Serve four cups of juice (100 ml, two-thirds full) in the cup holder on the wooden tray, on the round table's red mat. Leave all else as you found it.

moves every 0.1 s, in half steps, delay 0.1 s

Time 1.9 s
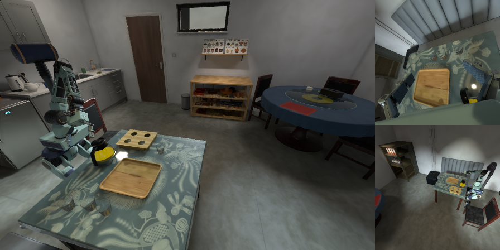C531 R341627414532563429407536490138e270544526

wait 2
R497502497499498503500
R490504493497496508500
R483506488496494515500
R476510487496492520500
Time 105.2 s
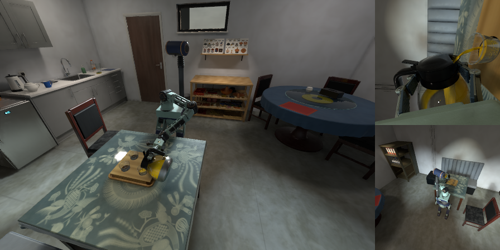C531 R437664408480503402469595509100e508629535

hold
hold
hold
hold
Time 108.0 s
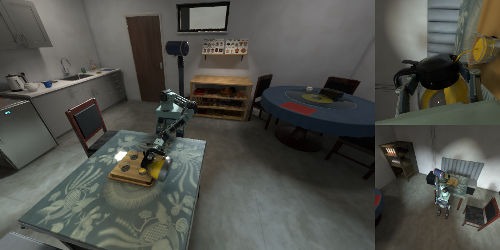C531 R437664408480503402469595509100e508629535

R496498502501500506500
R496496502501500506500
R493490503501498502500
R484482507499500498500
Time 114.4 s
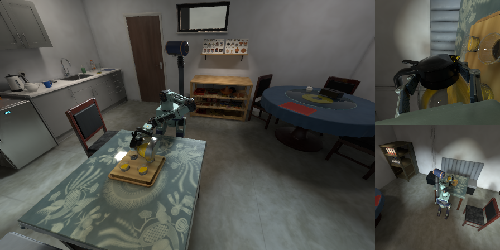C531 R410654443481502402473596507100e503621530

R501506502498500486500
R499500503497500488500
hold
R500498500
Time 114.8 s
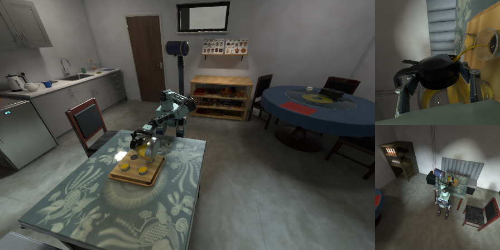C531 R410656443480501402480598505100e502620529

R498498501499500494500
hold
hold
R501496502498500495500
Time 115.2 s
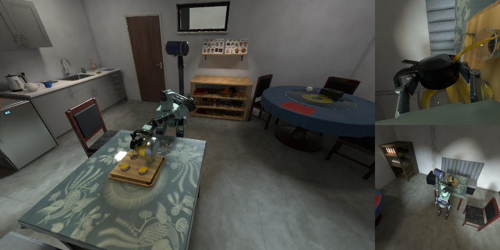C531 R410656443481502402481598505100e502619529

hold
R498498501498500495500
hold
R498498501498500495500
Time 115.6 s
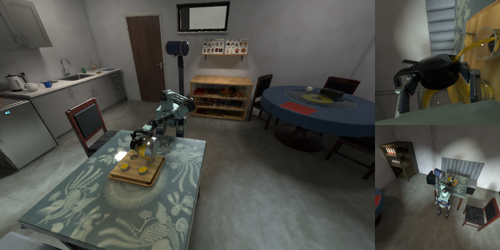C531 R410656443481501402482598505100e502619529

hold
R501496502499500494500
R501496502
R499496503498500495500
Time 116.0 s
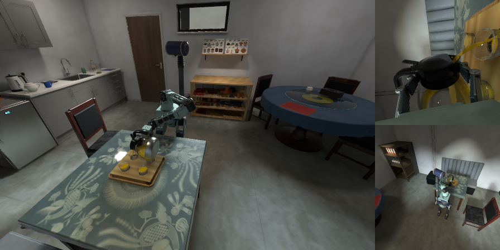C531 R410657443481501402483598505100e501619528

hold
R500496500
hold
hold
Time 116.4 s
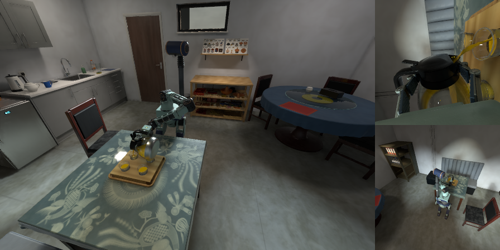C531 R410657444481501402483598504100e501619528

hold
hold
hold
hold
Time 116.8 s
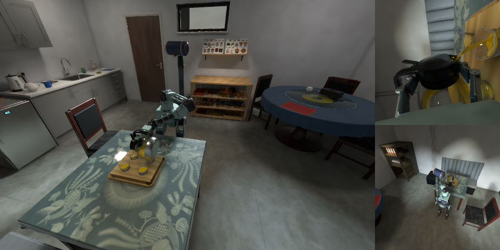C531 R410657443481501402483598504100e501619528

hold
hold
hold
hold
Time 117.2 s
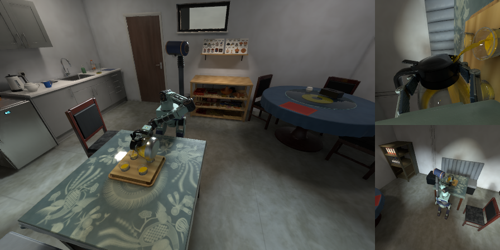C531 R410657443481501402483598504100e501619528

hold
hold
hold
hold
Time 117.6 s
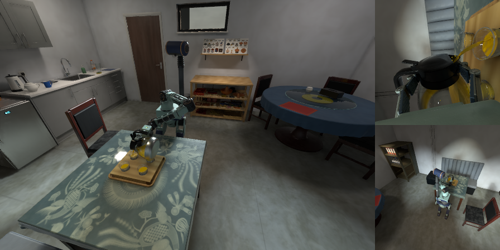C531 R410657443481501402483598504100e501619528

hold
R499494503499500498500
R499490503501502502500
R499488503501502506500
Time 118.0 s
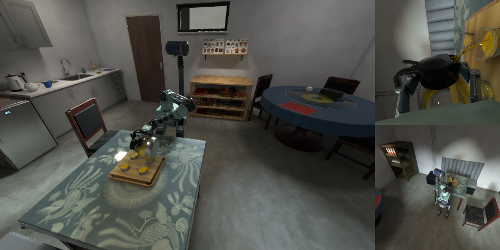C531 R410657444481501402483598505100e501619528

R499486503502500508500
R496488502501500506500
R498490501499500503500
hold
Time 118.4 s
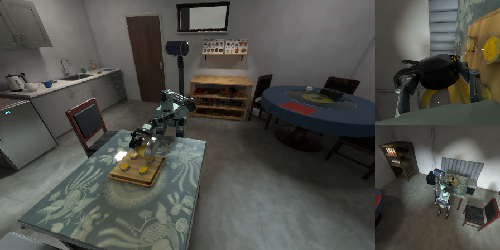C531 R409655444480502402475596507100e503620529

hold
hold
hold
hold
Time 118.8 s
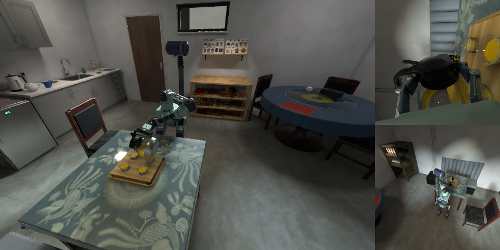C531 R409655444480502402474596507100e503621529

hold
hold
hold
hold
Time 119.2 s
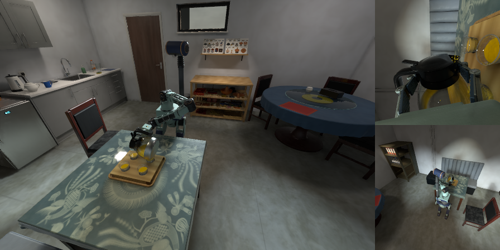C531 R409655444480502402474596507100e503621529

hold
hold
hold
hold
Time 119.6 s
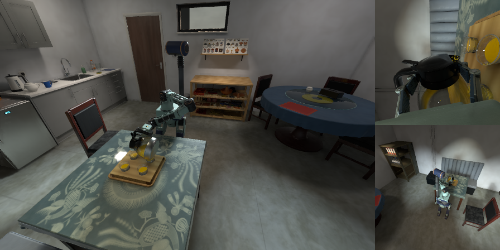C531 R409655444480502402474596507100e503621529

hold
hold
hold
hold
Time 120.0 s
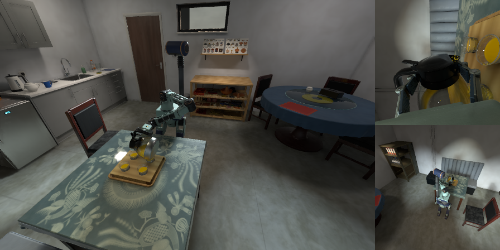C531 R409655444480502402474596507100e503621529

hold
hold
R490484502502504504500
R480474505503508512500
